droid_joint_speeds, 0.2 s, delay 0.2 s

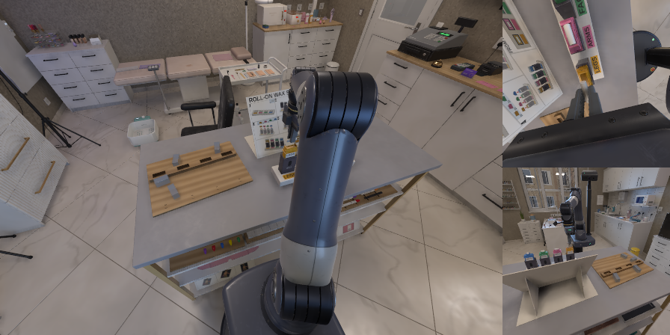R joints 24 35 67 0 79 65, 522 -208 1105, 0 0 -100, -100 -1 0, 11. Torso joints 551. Base. Head -18 48. Camera 16 127 1575, 64 -21 -74, -32 -95 0

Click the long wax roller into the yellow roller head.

[0.00, 0.00, 0.02, 0.00, -0.03, 0.00, 1.00, 0.000, 0.000, 0.000, 0.00, 0.00, 0.00]
